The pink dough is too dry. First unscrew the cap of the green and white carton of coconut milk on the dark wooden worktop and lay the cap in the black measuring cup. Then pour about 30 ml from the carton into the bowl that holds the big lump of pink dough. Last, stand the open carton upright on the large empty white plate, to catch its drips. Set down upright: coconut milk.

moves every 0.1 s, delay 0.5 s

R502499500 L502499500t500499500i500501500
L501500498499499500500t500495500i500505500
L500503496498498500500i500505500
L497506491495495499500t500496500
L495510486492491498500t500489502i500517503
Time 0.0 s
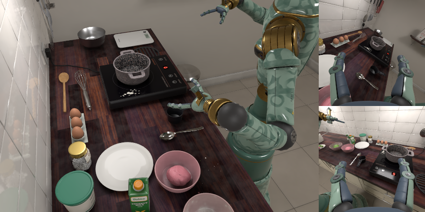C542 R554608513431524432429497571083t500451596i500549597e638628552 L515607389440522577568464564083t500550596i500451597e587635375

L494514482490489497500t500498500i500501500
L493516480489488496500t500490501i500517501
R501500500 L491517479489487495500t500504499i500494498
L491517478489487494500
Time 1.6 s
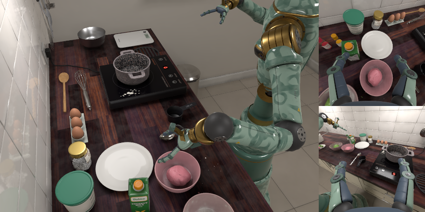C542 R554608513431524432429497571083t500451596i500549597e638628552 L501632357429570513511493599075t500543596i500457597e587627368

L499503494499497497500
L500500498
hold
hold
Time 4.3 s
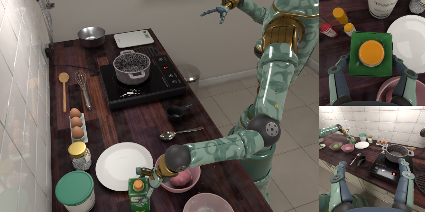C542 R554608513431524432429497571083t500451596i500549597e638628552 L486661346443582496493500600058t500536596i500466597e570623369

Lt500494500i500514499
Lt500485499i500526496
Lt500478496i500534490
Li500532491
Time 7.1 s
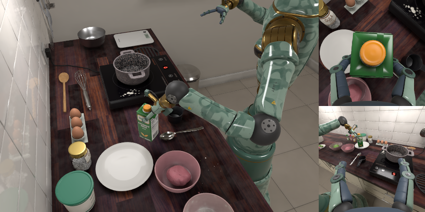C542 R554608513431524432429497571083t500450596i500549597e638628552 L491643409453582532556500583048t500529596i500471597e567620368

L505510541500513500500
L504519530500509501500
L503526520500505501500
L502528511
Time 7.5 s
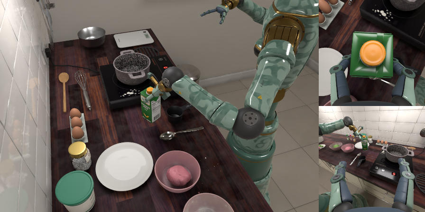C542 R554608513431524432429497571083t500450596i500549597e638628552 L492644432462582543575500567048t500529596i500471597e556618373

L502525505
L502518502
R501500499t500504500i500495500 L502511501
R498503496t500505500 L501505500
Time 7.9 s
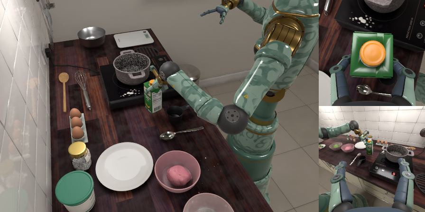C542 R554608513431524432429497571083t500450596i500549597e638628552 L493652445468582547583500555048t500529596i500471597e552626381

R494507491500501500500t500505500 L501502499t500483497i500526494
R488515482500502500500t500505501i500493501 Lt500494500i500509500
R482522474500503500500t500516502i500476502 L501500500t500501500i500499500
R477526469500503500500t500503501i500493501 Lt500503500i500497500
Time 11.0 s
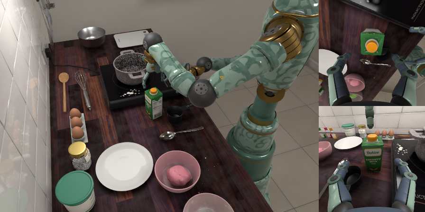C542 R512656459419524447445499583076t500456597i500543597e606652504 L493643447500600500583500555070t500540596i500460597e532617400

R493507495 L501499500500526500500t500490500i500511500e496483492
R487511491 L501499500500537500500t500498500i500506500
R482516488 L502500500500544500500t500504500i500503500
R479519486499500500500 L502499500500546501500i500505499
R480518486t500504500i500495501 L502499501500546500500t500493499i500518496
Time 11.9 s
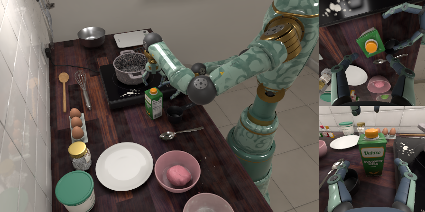C542 R503663454419524446445500583076t500456597i500543597e596649501 L493643447500600500599500488048t500532596i500473597e531611398

R495502497t500499499 L502499500500546500500e498493499
R498500499t500498500i500497499 L502498500500546500500
Rt500511500i500479498 L502498500500546500500
Rt500521498i500466493 L502499501500546500500
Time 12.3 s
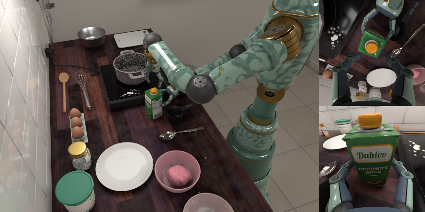C542 R496668449419524446445500583058t500465597i500533598e585641500 L493643447500600500570500428042t500527596i500474597e531610397

Rt500501500i500499500 L502499501500546500500
Rt500509499i500488498 L501499500500546500500
R503498500t500519497i500476494 L501499500500546501500
Rt500525495i500468489 L502499501500546501500
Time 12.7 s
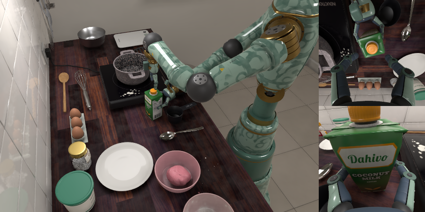C542 R493669448419524446445500583053t500466597i500530597e580637501 L493643447500600500509500400044t500528596i500473597e530607396

L502499501500546500500
Rt500524495i500466488 L502499501500546500500
L502499500500546500500
L502499500500546500500
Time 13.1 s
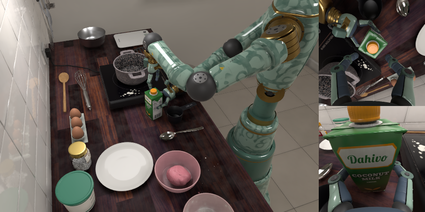C542 R494669448419524446445500583050t500467597i500528597e580637501 L493643447500600500444500417044t500528596i500473597e530606396

L501499500500546500500
L501499501500546500500
L502499501500546500500
L502499501500541500500
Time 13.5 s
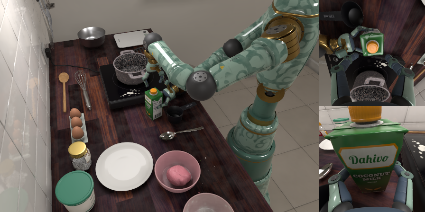C542 R494669448419524446445500583049t500469596i500528597e580637501 L493643447500600500404500471044t500528596i500473597e530605396

L502499500500532501500
L501499500500521501500e499496500
hold
L502499500500502500500
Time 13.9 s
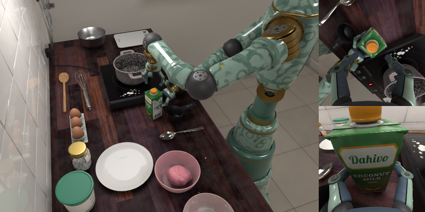C542 R494669448419524446445500583049t500469596i500528597e580637501 L493643447500600500407500538044t500528596i500473597e530605396

hold
hold
hold
R503498500
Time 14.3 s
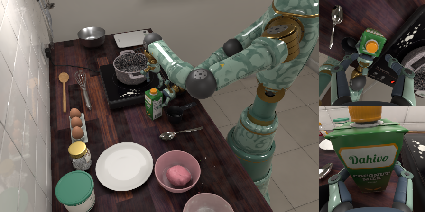C542 R494669448419524446445500583049t500469596i500528597e580637501 L493643447500600500425500566044t500528596i500473597e530604396

hold
R503497500
hold
hold
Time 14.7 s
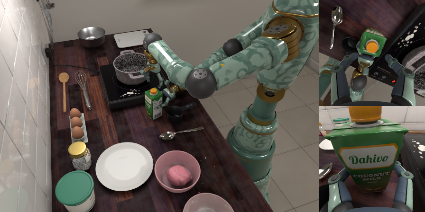C542 R494669448419524446445500583049t500469596i500528597e580637501 L493643447500600500425500566044t500528596i500473597e530603395

L502501501t500499500i500501500
L502504501t500492499i500512498
L501509500t500497500i500503500
L501513500t500489498i500515497
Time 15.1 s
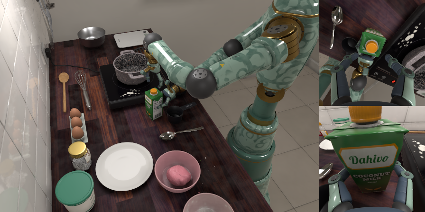C542 R494669448419524446445500583049t500469596i500528597e581637501 L493643447500600500425500566044t500528596i500473597e530603395

L502515501t500502501i500497501
L502514501t500496501i500504501
L502511501t500497501i500503501
L502506501i500505500
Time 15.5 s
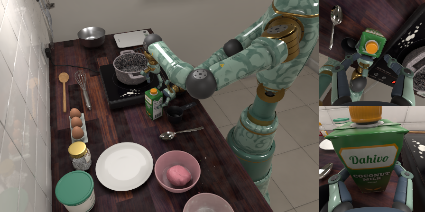C542 R494669448419524446445500583049t500469596i500528597e581637501 L493645447500600500425500566035t500524596i500478596e530604395

L502502500t500495500i500501500
R503498500 Lt500493498i500510497
Lt500480491i500530484
Lt500470480i500541466
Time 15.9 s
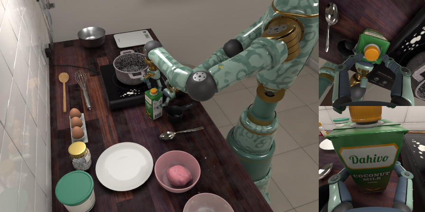C542 R494669448419524446445500583049t500469596i500528597e581637501 L493652447500600500425500566026t500519597i500482597e530606396

Lt500468476i500541460
Lt500468476i500541460
Lt500469477
hold
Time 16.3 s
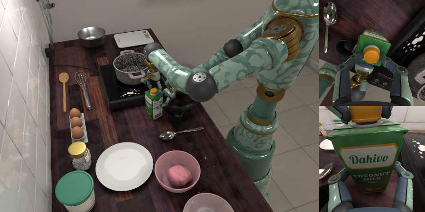C542 R494669448419524446445500583048t500469596i500528597e581637501 L493652447500600500425500566022t500516596i500483597e530607396

L502499501500499500500
R503500500 L501499501500494500500
R503502500 L501499501500489500500
L501499500500488500500
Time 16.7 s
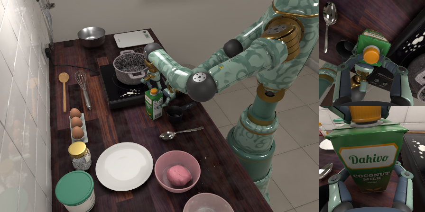C542 R494669448419524446445500583048t500469596i500528597e581637501 L493653447500600500425500566020t500514595i500484596e530607396

L501499500500488500500
L501499500500489501500
L501499500500490501500
L501499500500491500500
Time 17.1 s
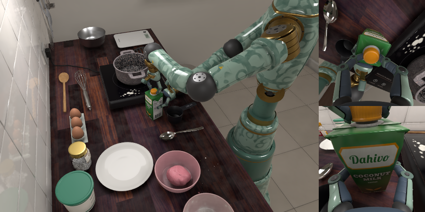C542 R494670448419523446445500583048t500469596i500528597e580637501 L493653447500600500421500561020t500514595i500484596e530607396

L501499500500492500500
hold
Lt500470479
hold
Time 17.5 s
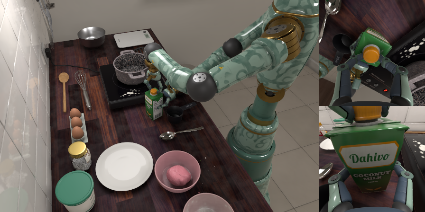C542 R494670448419523446445500583048t500469596i500528597e579636501 L493653448500600500412500548019t500514595i500484596e530607396

hold
L501498499500496500500
L501498499500494500500
L501499499500495501500
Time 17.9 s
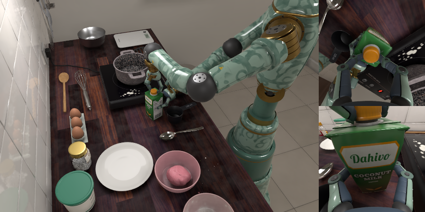C542 R494670448419523446444500583048t500469596i500528597e579636501 L493653448500600500408500540019t500514595i500484596e530608396

hold
R503502502
hold
hold
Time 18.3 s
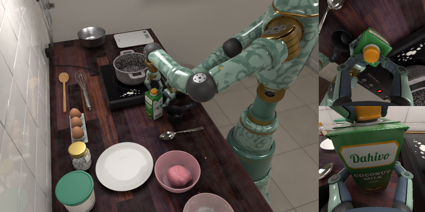C542 R494670447419523446444500583048t500469596i500528597e579636501 L493653447501600500407501537019t500514595i500484596e530608396

L501499500500496500500
L501499499500494500500
L501499499500495500500
hold
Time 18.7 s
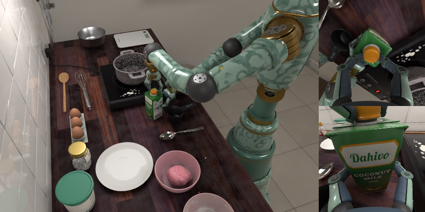C542 R494670447419523446444500583048t500469596i500528597e579636501 L493653447500600500406500535019t500514595i500484596e531608396

hold
L502499500500496500500
L502499500500494500500
L501499500500495500500
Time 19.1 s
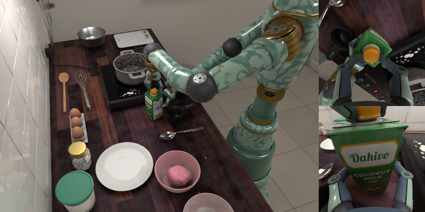C542 R494670447419523446444500583048t500469596i500528597e579636501 L493653447500600500405500531019t500514595i500484596e531608396

hold
hold
L502499499500496501500
L502499499500494501500
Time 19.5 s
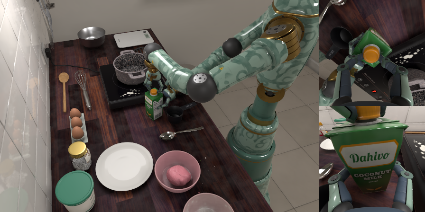C542 R494670447419523446444500583048t500469596i500528597e579636501 L493653447500600500404500527019t500514595i500484596e531608396

L501499500500495500500
L501499500
hold
hold
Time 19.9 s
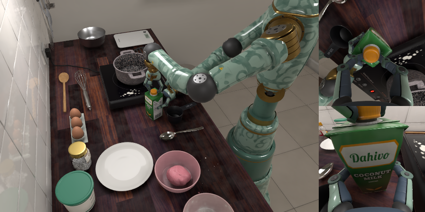C542 R494670447419523446444500583048t500469596i500528597e579636501 L493653447500600500403500525019t500514595i500484596e531608396

L502499500499496500500
L502499500499494500500
L501499500500495501500
L501499499
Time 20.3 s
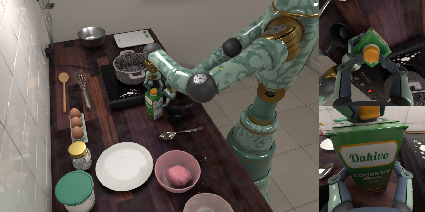C542 R494670447419523446444500583048t500469596i500528597e579636501 L493653447500600501402500520019t500514595i500484596e531608396

L502499499500499500500
hold
Lt500476486i500537472
Lt500491497i500516495
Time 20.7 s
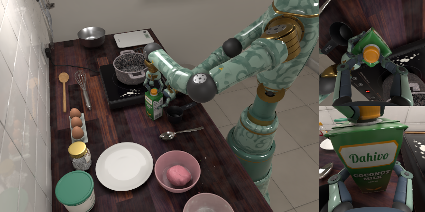C542 R494670448419523446444500583048t500469596i500528597e579636501 L493653447500600500401500515019t500514595i500484596e531608396

Lt500501500i500499500
Lt500503500i500497500
Lt500503500i500496500
hold
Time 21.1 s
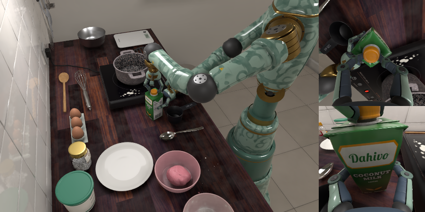C542 R494670447419523446444500583048t500469596i500528597e579636501 L493653447500600500401500515019t500514595i500484596e531608396

hold
hold
L501499501500502500500t500503500i500498500
L501499502500508500500
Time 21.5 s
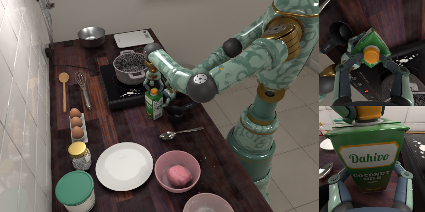C542 R494670448419523446445500583048t500469596i500528597e579636501 L493653447500600500401500514025t500518595i500481596e531608396

L502499502500516500500t500503501i500498500
L502499501500523500500t500502501
L502499501500528500500
L501499501500529501500t500501500
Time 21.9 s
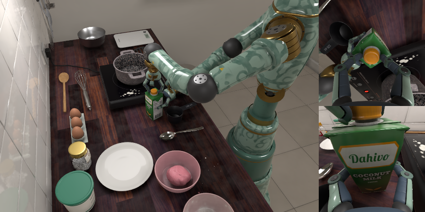C542 R494670448419523446445500583048t500469596i500528597e579636501 L493653447500600500401500514028t500519596i500479597e531608396

L501499501500526501500
L501499500500516500500
hold
hold
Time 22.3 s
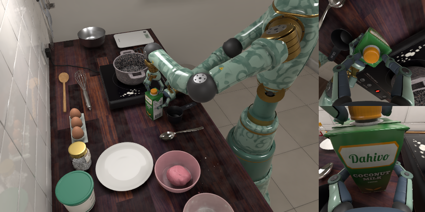C542 R494670448419523446445500583048t500469596i500528597e579636501 L493653447500600500408500540034t500522596i500478596e530608396

hold
Lt500497500i500504500
Ri500467487 Lt500491498i500513497
L501499500t500495500i500505500
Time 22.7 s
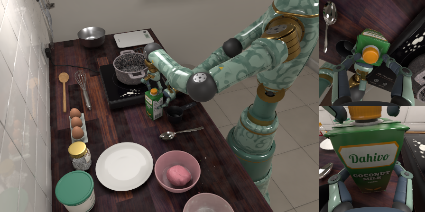C542 R494670448419523446445500583048t500469596i500528597e579636501 L493653447500600500425500566035t500523596i500478596e530607396

Lt500496500i500499500
Lt500501501i500502500
Lt500486495i500523491
Lt500474485i500538475
Lt500469477i500542462
Lt500470478i500541463
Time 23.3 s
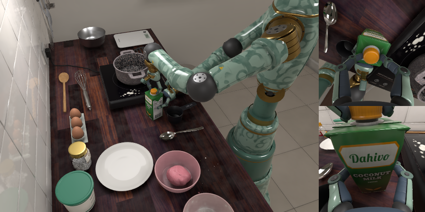C542 R494670448419523446445500583048t500469596i500528597e579636501 L493653447500600500425500566025t500517596i500481596e530607396

Lt500470478i500542462
hold
Lt500471479i500542462
hold
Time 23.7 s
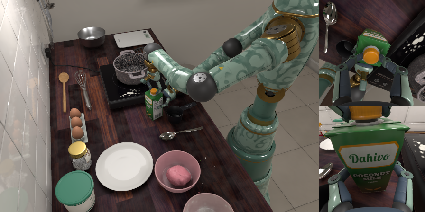C542 R494670448419523446445500583048t500469596i500528597e579636501 L493653447500600500425500566021t500515595i500483596e530607396

hold
hold
hold
L502498500
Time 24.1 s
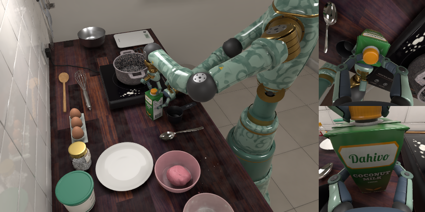C542 R494670448419523446445500583048t500469596i500528597e579636501 L493653447500600500425500566020t500514595i500483596e530607396

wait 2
L501498501500497500500
L501497501500494500500
L502497500500493501500
L502498500500493501500
L501498500500492500500t500475485i500538472
L501498500500490500500t500481491i500531482
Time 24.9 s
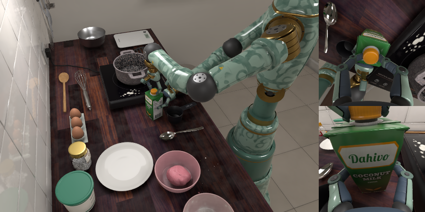C542 R494670448419523446445500583048t500469596i500528597e579636501 L493653447500600500424500565020t500514595i500483596e530607396

L501498500500486500500t500478488i500535477
R503501501 L501498500500482500500t500475485i500538472
L501498500500476500500t500472481i500540467e499498501
L502498500500469501500t500470478i500541462
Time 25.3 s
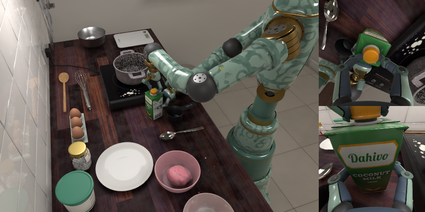C542 R494670448419523446445500583048t500469596i500528597e579636501 L493653447500600500419500559019t500514595i500483596e530607396

R503499501 L502498500500458501500t500474484i500537472
R503497501 L501498500500450500500t500480491i500530483
R503497501 L502498500500446500500t500485494i500524489
R503497501 L502498501500445500500
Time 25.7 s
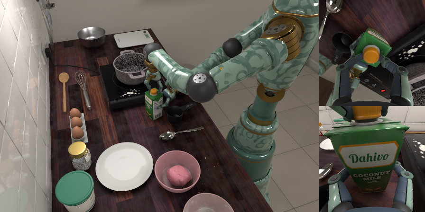C542 R494670448419523446445500583048t500469596i500528597e579636501 L493653447501600500407500537020t500514595i500484596e530607396

L502498501500445500500
L502498500500445500500
L502499500500445500500
L502499501500445500500
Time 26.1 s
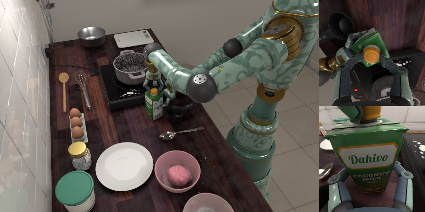C542 R494669448419524446445500583048t500469596i500528597e580637501 L493653447500600500401500484020t500515595i500484596e531608396

L502499501500445500500e499501502
L502499500500445500500
L501498500500445500500
L502499501500445500500
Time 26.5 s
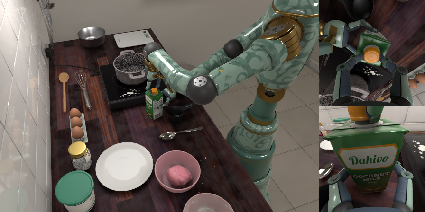C542 R494669448419524446445500583048t500469596i500528597e581638501 L493652447500600500452500412021t500515596i500484596e531611397

L502499501500444500500
L501498501500444500500
L501499501500445500500t500480490i500528484
L502499501500445501500t500481492i500526487
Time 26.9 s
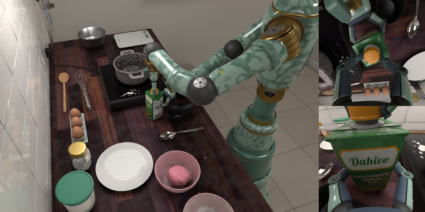C542 R494669448419524446445500583048t500469596i500528597e581638501 L493652447500600500531500405021t500515596i500484596e532612397

L502499500500445501500t500478489i500530482
L501499500500445500500t500475486i500533478
L501499501500445500500t500472483i500536473
L501499501500445501500t500470480i500538468e501504503
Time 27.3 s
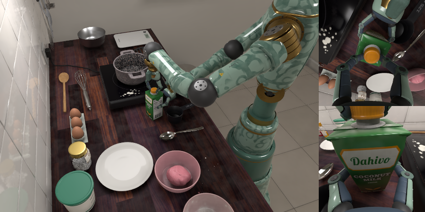C542 R494669448419524446445500583048t500469596i500528597e581638501 L493652447501600500591499458021t500516596i500484596e532614398

R502498500501500500500 L502499501500445501500t500469477i500540462
L502499500500445500500
L501498501500445500500t500470478
L501499501500446500500t500472482i500539467
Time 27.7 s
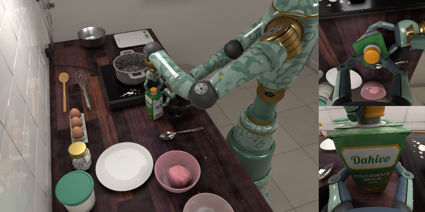C542 R494669448419524446445501583048t500469596i500528597e581638501 L493652447501600500593499537020t500515596i500484596e533617399

L502499501500455500500t500478489i500534477
L502499501500466500500t500485494i500526487
L501499500500481500500t500486495i500525488
L501499500t500485494i500524488
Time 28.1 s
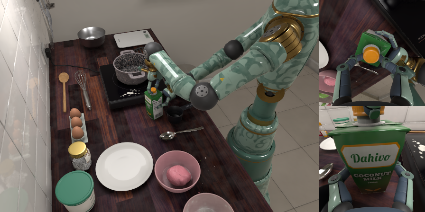C542 R494669448419524446445500583048t500469596i500529597e581638500 L493652447500600500537500593019t500514595i500484596e534620400

Lt500484493
hold
hold
L502497501
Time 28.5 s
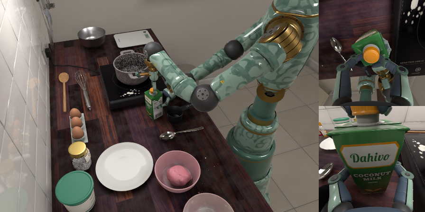C542 R494669448419524446445500583048t500469596i500529597e581638500 L493652447500600500478500598020t500515596i500484596e535623402

L502494501
L501493500
L501494500
L502496500
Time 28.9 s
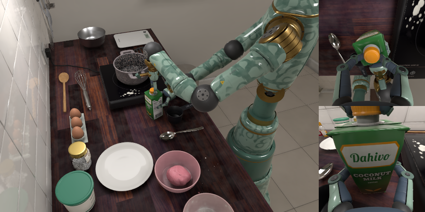C542 R494669448419524446445500583048t500469596i500529597e581638500 L493652447500600500476500597020t500516596i500484596e535623402

hold
hold
hold
hold
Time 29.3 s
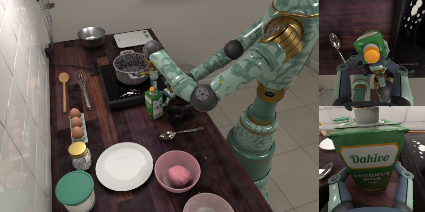C542 R494669448419524447445500583048t500469596i500528597e581638500 L493650447500600500476500597020t500516596i500484596e535622402

L503494500500502502500
L505489499501506504500
L513485496504514508500
Rt500517498i500474492 L523486493507523512500e513493466
